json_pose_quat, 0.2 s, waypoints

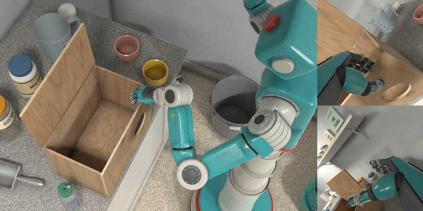R 390 -176 384, 18 97 13, 98 -18 -2, 63, tips 10 -8 81, 14 69 82, 3 70 83, -8 70 80, -19 69 68. L 385 143 200, 20 0 -98, -98 0 -20, 25, tips 10 -13 82, 14 -48 82, 3 -48 83, -8 -49 80, -18 -50 72. Camera 90 702 1374, 19 -42 -89, -91 -42 1
{"right": {"position": [0.390, -0.176, 0.384], "rotation": [0.484, -0.513, -0.417, -0.573], "gripper": 0.063, "thumb": [0.010, -0.008, 0.081], "index": [0.014, 0.069, 0.082], "middle": [0.003, 0.070, 0.083], "ring": [-0.008, 0.070, 0.080], "little": [-0.019, 0.069, 0.068]}, "left": {"position": [0.385, 0.143, 0.200], "rotation": [0.073, -0.703, 0.704, -0.072], "gripper": 0.025, "thumb": [0.010, -0.013, 0.082], "index": [0.014, -0.048, 0.082], "middle": [0.003, -0.048, 0.083], "ring": [-0.008, -0.049, 0.080], "little": [-0.018, -0.050, 0.072]}}

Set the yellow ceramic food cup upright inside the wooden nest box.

{"right": {"rotation": [0.484, -0.512, -0.417, -0.574]}, "left": {"gripper": 0.016, "thumb": [0.010, -0.018, 0.082], "index": [0.014, -0.044, 0.082], "middle": [0.003, -0.043, 0.083], "ring": [-0.008, -0.044, 0.080], "little": [-0.018, -0.046, 0.072]}}
